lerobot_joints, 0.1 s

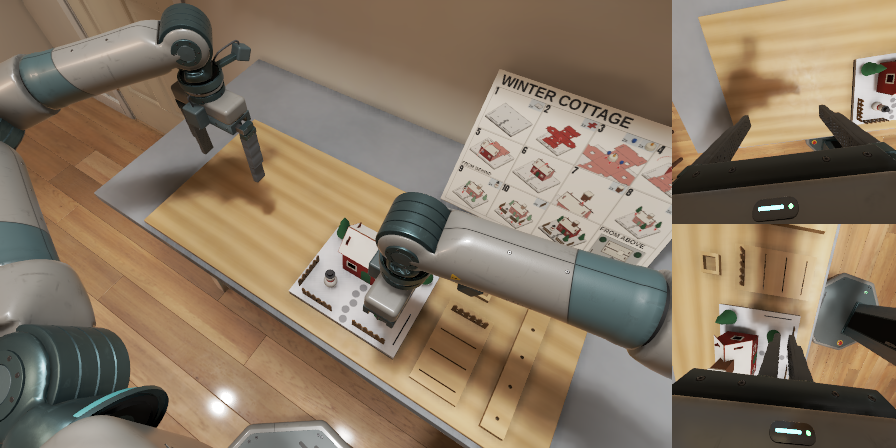R joints 98 9 -92 115 -83 86 7, 437 64 124, 0 0 -100, -99 -15 0, 14. L joints 111 80 -98 117 99 -100 45, 457 488 177, 0 0 -100, 15 -99 0, 128. Torso joints 628. Base. Camera 212 -34 759, 39 38 -84, 67 -74 -2
{"right_j1.pos": 98.0, "right_j2.pos": 8.7, "right_j3.pos": -91.7, "right_j4.pos": 114.9, "right_j5.pos": -83.3, "right_j6.pos": 86.0, "right_j7.pos": 7.3, "right_grip.pos": 11, "left_j1.pos": 111.0, "left_j2.pos": 80.4, "left_j3.pos": -98.0, "left_j4.pos": 116.5, "left_j5.pos": 98.6, "left_j6.pos": -99.5, "left_j7.pos": 45.0, "left_grip.pos": 100, "t1.pos": 628.5, "forward.pos": 0.0, "left.pos": 0.0, "turn_left.pos": 0.0}

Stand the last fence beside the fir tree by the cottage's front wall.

{"right_j1.pos": 96.3, "right_j2.pos": 14.6, "right_j3.pos": -93.0, "right_j4.pos": 111.6, "right_j5.pos": -85.0, "right_j6.pos": 86.3, "right_j7.pos": -1.9, "right_grip.pos": 17, "left_j1.pos": 111.0, "left_j2.pos": 80.5, "left_j3.pos": -98.0, "left_j4.pos": 116.5, "left_j5.pos": 98.6, "left_j6.pos": -99.5, "left_j7.pos": 45.0, "left_grip.pos": 100, "t1.pos": 628.5, "forward.pos": 0.0, "left.pos": 0.2, "turn_left.pos": 0.0}
